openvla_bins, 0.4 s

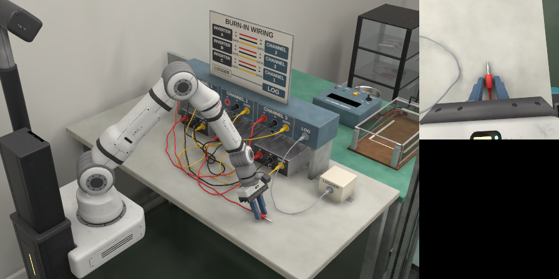R 181 262 1760, 32 92 24, -66 40 -63, 25. Camera 1173, -1 -85 -53

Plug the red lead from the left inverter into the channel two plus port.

127 131 130 128 128 128 57
